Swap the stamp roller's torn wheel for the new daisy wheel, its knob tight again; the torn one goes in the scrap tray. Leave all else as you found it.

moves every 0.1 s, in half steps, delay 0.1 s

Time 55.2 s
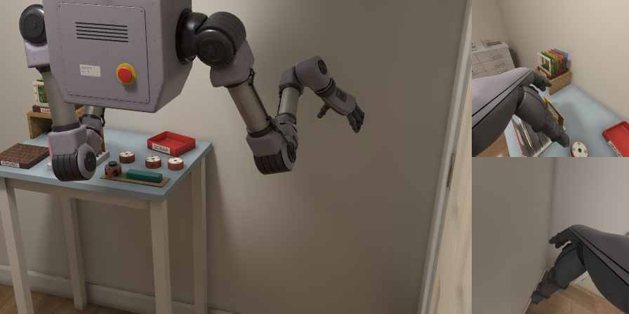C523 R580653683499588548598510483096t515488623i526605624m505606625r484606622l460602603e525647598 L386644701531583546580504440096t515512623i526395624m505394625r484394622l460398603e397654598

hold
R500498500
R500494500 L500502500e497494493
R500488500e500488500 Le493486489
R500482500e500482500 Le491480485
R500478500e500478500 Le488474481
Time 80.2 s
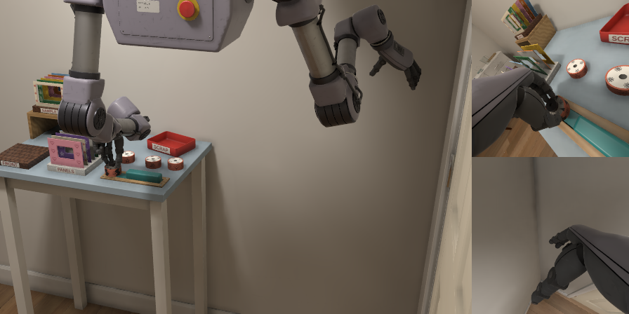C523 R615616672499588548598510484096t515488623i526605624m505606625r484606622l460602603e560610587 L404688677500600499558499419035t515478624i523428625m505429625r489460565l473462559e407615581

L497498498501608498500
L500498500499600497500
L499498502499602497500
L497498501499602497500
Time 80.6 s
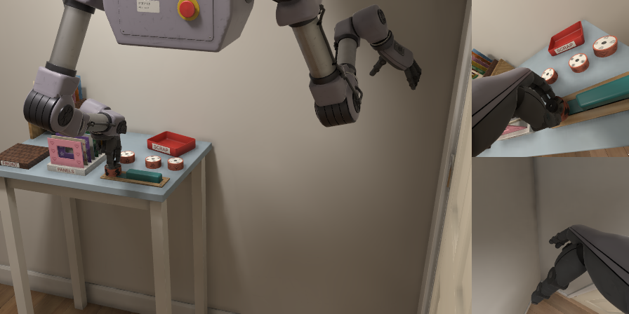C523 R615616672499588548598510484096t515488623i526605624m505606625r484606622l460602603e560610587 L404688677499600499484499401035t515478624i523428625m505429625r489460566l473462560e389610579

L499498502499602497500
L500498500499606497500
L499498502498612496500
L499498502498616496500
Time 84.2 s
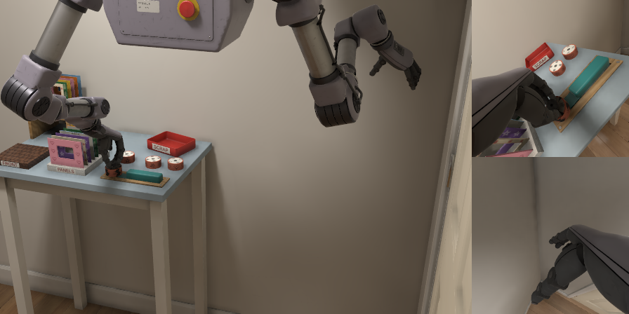C523 R615616672499588548598510484096t515488623i526605624m505606625r484606622l460602603e560610587 L403688677501600499452499412019t515469624i522435626m505436625r488457555l472460551e379606584

L504500500501398503500
L503500502501398503500
L502500504502392504500
L501500503502386504500
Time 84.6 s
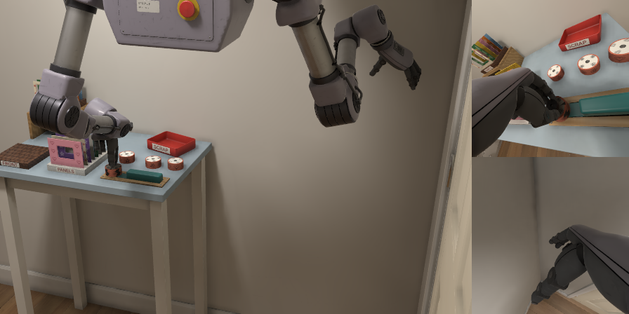C523 R615616672499588548598510483096t515488623i526605624m505606625r484606622l460602603e560610587 L404688677501600499522499403019t515469624i522435626m505436625r488457555l472460551e397612578

L501500503501382503500
L501500503499382502500
L501500503498382503500
L502500501498382503500
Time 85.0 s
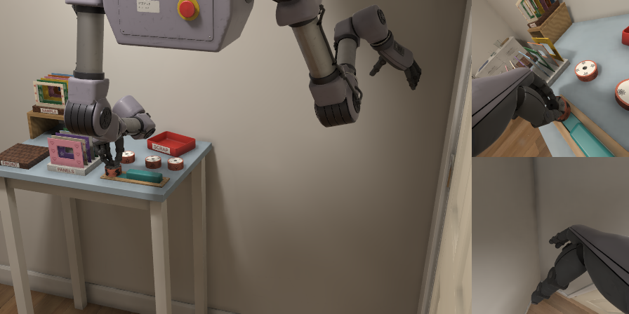C523 R615616672499588548598510483096t515488623i526605624m505606625r484606622l460602603e560610587 L404688677502600501587499450019t515469624i522436626m505436625r488457555l472460551e414617586

L502500501498380503500
L502500501497380501500
L499500502497384501500
L499500502497390501500
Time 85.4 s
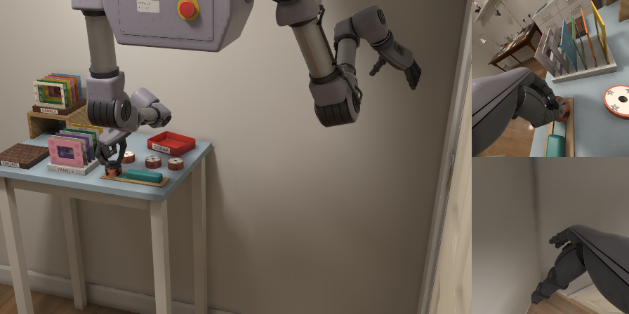C523 R615616672499588548598510483096t515488623i526605624m505606625r484606622l460602603e560610587 L404688678500600501595499531019t515469624i522435626m505436625r488457555l472460551e421619606

L500498500497406501500
L500498500496434500500t502490497i500505498m500504498
L500500500497468498500t500498500i500501500m500501500
L500500500498498499500t500501500i500499500m500499500
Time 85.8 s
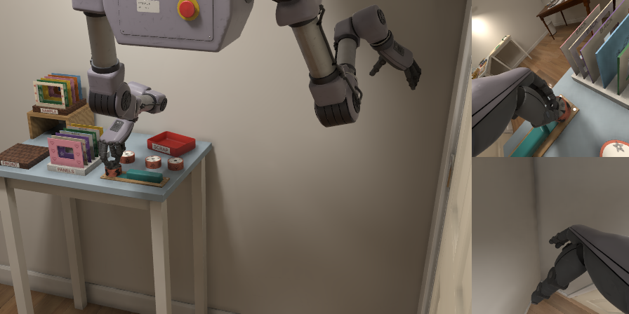C523 R615616672499588548598510483096t515488623i526605624m505606625r484606622l460602603e560610587 L404688678500600501556500583019t515469624i522435626m505435625r488457555l472460551e418617621

L501500498500520500500
L501500498500544500500t500501500i500499500m500499500
L501500498500578500500i500499500m500499500
L501502498500604500500t500504500i500496500m500496500
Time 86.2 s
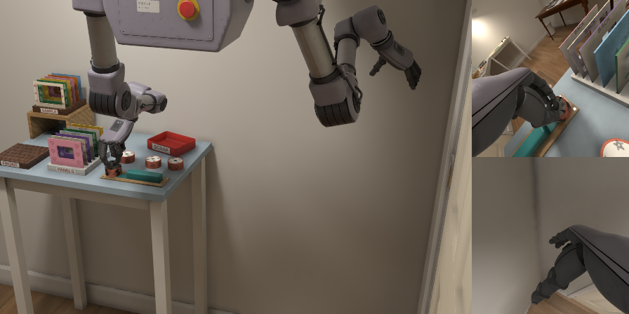C523 R615616672499588548598510483096t515488623i526605624m505606625r484606622l460602603e560610587 L404688678500600500565500576023t515471624i522433626m505434625r488457555l472460551e418617619

L502502497500618500500t500506500i500495500m500494500r500502504l500501503
L501500498502620501500m500496500r500503506l500501504
L501498498502620501500r500503507l500501504
L501500498502622501500r500501506l500501504
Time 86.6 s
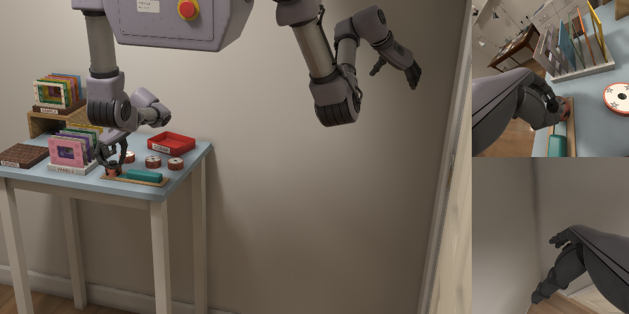C523 R615616672499588548598510483096t515488623i526605624m505606625r484606622l460602603e560610587 L404688678501600500600499508033t514477624i523429626m505429625r488459559l473461554e420619601

L498500499502620501500r500500504l500501504
L498498499502622501500r500499503
L499498497503622499500l500501502
L499498497501616498500r500500501
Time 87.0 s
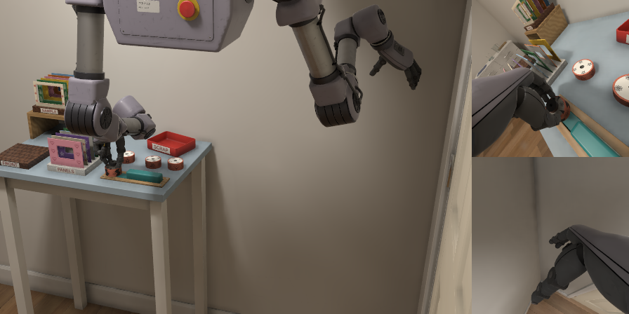C523 R615616672499588548598510484096t515488623i526605624m505606625r484606622l460602603e560610587 L404688677500600499570499429034t514478624i523428626m505428625r489460565l473462558e410616583

L498498499501610498500
L497498501501608498500
L497498501502604497500
L497498501501600498500
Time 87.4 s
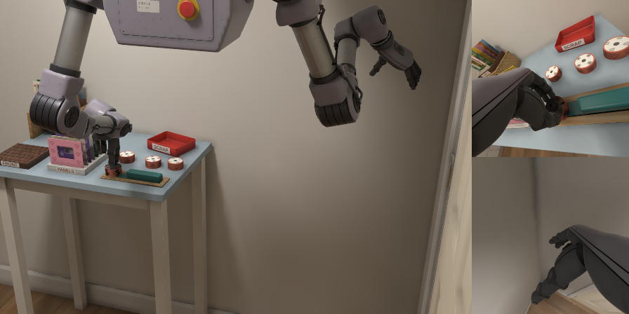C523 R615616672499588548598510484096t515488623i526605624m505606625r484606622l460602603e560610587 L404688677499600499497499400034t514478624i523428626m505428625r489460566l473463559e392611578

L499498502501602498500
L499498502499604497500
L499498502499608497500
L499496502498612499500
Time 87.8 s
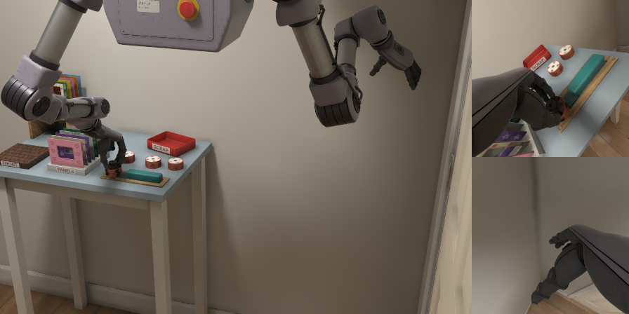C523 R615616672499588548598510483096t515488623i526605624m505606625r484606622l460602603e560610587 L403689677499600500432499427034t514478624i523428626m505428625r489460566l473463559e375605588

L501496503497618498500
L500496504497620498500
L501498503498620496500t501498500i500502499m500502500
L502498501497620498500t501495499i500504499m500501500
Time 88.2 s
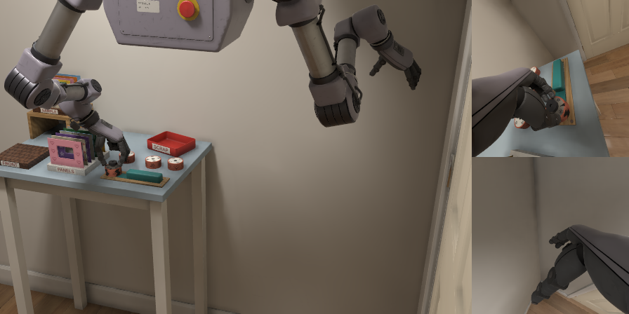C523 R615616672499588548598510483096t515488623i526605624m505606625r484606622l460602603e560610587 L403688677499600501400499499034t514478624i523428626m505429625r489460566l473463559e373605607

L501498503497620501500t500499500i500502500
L502498504497622501500t500498500i500502500m500502500
L503498502497610501500t500497500r500500499
L504498500497584501500t500501500m500500501r500499500
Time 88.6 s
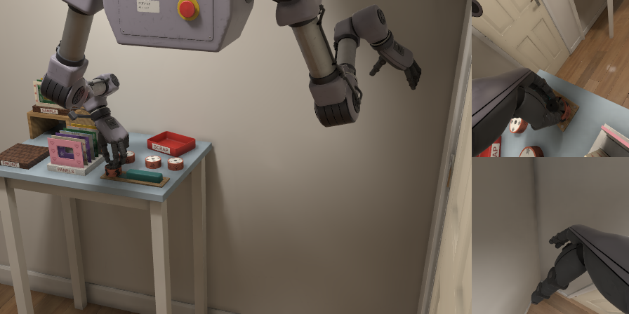C523 R615616672499588548598510483096t515488623i526605624m505606625r484606622l460602603e560610587 L403688678500600501434499575030t515475624i522431625m505430625r489460566l473463559e390611624

L500498500496554502500t500498500i500503500m500502500r500500501
L498498499498526503500t500496500i499507500m500506500r500500501
Lt500492500i500504500m500509500
L500500500t500496500i500499500m500505500
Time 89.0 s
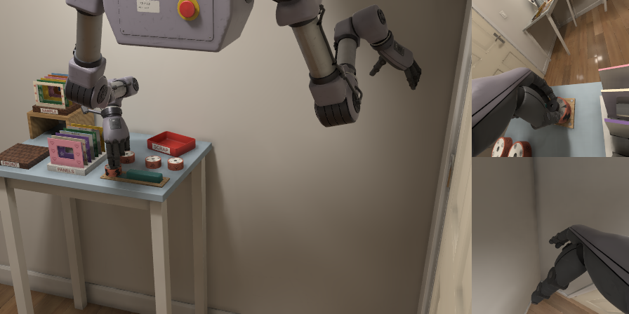C523 R615616672499588548598510483096t515488623i526605624m505606625r484606622l460602603e560610587 L403688678500600500471500596024t515473624i522434625m505433625r489460567l473463559e401613628

L502500501500500500500t500498499i500502499m500501499r500500499
Lt501492498i499506499m500503498r500500498l500500499
L500500500t501488496i499509498m500506497r500500497l500500497
Lr500500497
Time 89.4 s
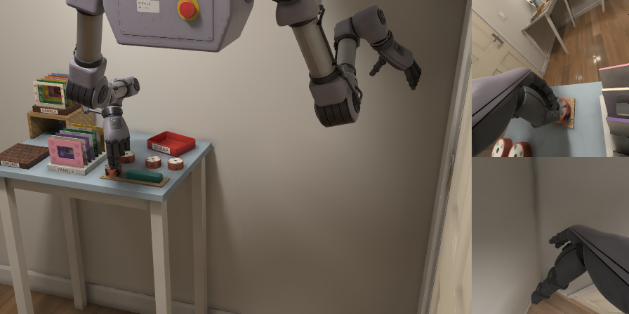C523 R615616672499588548598510483096t515488623i526605624m505606625r484606622l460602603e560610587 L403688678500600500471500596020t515471624i522436625m505436625r489460565l473463559e402613628

Lt501487497m500506498r500500497l500500497
L500500500500492500500r500500497l500500498
L500500500500472500500t501487497r500500497l500500498
L498500499500446500500t501487496i499508498m500507497r500500497l500500498
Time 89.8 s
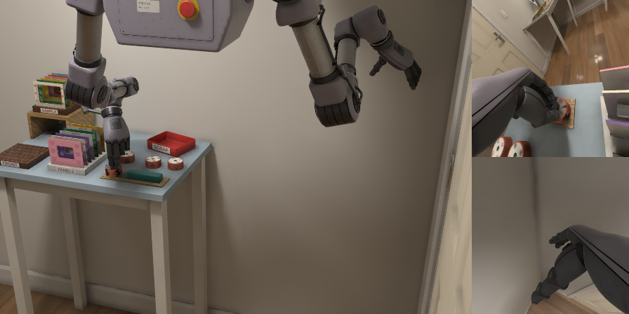C523 R615616672499588548598510483096t515488623i526605624m505606625r484606622l460602603e560610587 L403688678500600500468500595019t515470624i522436625m505436625r489460561l473463555e401613628

L498500499500416500500r500499497l500499498
L498500499500394500500t502485495i499509497m500508497r500499497l500499498
L498500499501386498500t503483495l500499498
L500500500501382498500r500499498
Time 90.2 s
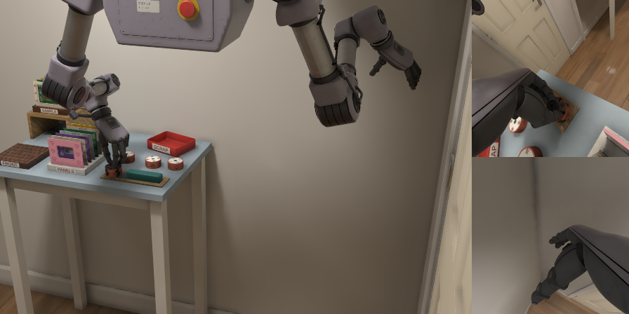C523 R615616672499588548598510484096t515488623i526605624m505606625r484606622l460602603e560610587 L403688677499600500419499558019t514470624i522437625m505436625r488459557l473462553e388611622

L501500498501380498500l500499499
L501500498503384499500r500499499
L499500497503382499500
L501500498503384499500
